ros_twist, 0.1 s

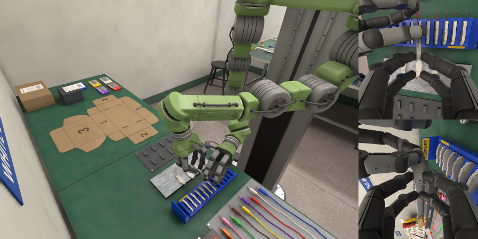R 534 49 96, 95 25 -20, -21 0 -98, 11, tips 18 -14 146, 18 13 146, -18 7 144, -18 -7 144. L 544 -24 98, -21 20 -96, 98 1 -21, 7, tips 19 11 146, 18 -12 146, -18 -11 147, -18 11 147. Base. Camera 897 277 636, -55 -60 -59, -75 66 2

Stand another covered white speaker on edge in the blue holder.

right_twist: {linear: {x: 0.000, y: 0.000, z: 0.000}, angular: {x: 0.00, y: 0.00, z: 0.00}}
right_gripper: {position: 0.000}
right_thumb: {thumb_x: 0.000, thumb_y: 0.000, thumb_z: 0.000}
right_index: {index_x: 0.000, index_y: 0.000, index_z: 0.000}
right_middle: {middle_x: 0.000, middle_y: 0.000, middle_z: 0.000}
right_ring: {ring_x: 0.000, ring_y: 0.000, ring_z: 0.000}
left_twist: {linear: {x: 0.000, y: 0.000, z: 0.000}, angular: {x: 0.00, y: 0.00, z: 0.00}}
left_gripper: {position: 0.000}
left_thumb: {thumb_x: 0.000, thumb_y: -0.022, thumb_z: 0.000}
left_index: {index_x: 0.000, index_y: 0.020, index_z: 0.000}
left_middle: {middle_x: 0.000, middle_y: 0.014, middle_z: 0.001}
left_ring: {ring_x: 0.000, ring_y: -0.013, ring_z: 0.000}
cmd_vel: {linear: {x: 0.000, y: 0.000}, angular: {z: 0.00}}
